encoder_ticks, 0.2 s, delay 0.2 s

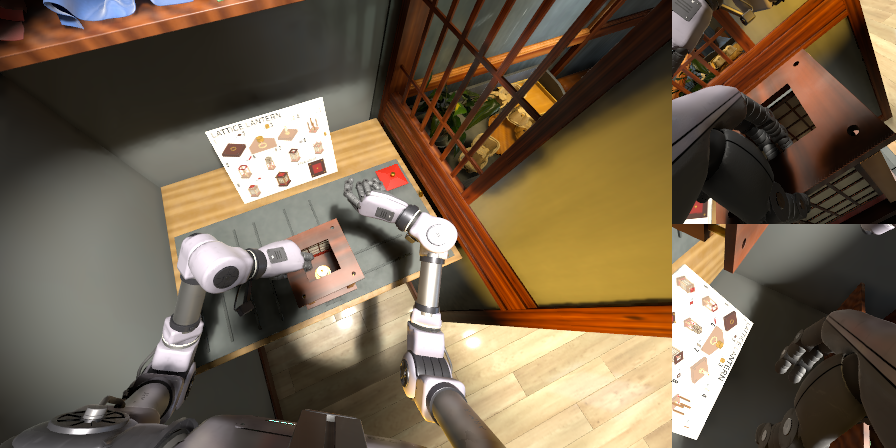R joints 8 -3 100 -110 63 36, 540 -21 353, 91 36 -22, -34 93 11, 50, tips 15 14 124, 23 79 125, 5 79 125, -11 40 66, -27 38 60. L joints -7 21 134 -130 93 146, 307 129 267, 1 -1 -100, -51 86 -1, 41, tips 16 -19 124, 23 -75 125, 5 -75 125, -12 -43 55, -28 -40 51. Torso joints 642. Base. Camera 215 7 879, 36 5 -93, 13 -99 0
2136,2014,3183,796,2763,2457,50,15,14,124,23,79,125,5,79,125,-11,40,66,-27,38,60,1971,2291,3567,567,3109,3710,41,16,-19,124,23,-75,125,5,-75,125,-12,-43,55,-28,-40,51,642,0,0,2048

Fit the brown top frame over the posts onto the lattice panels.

2136,2014,3183,796,2763,2457,50,15,14,124,24,79,125,5,79,125,-12,40,65,-27,38,59,1948,2284,3549,557,3081,3681,26,19,-50,115,22,-58,121,5,-59,121,-12,-42,56,-27,-40,51,642,0,0,2048
